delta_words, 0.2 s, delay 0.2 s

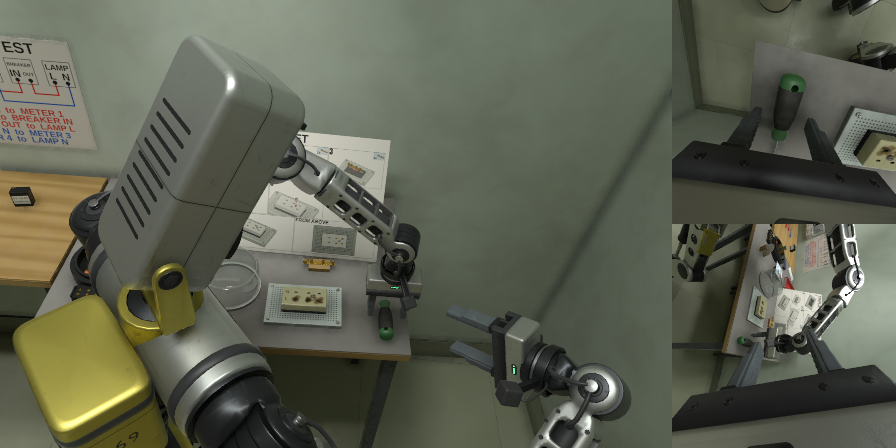R 239 634 461, -65 37 66, -26 -93 27, 60. L 184 888 691, 0 100 0, -100 0 4, 60. Base. Camera 925, 6 68 73, 100 -8 0

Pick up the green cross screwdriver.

R right 0 L down 22 tipaway 0 B500500500
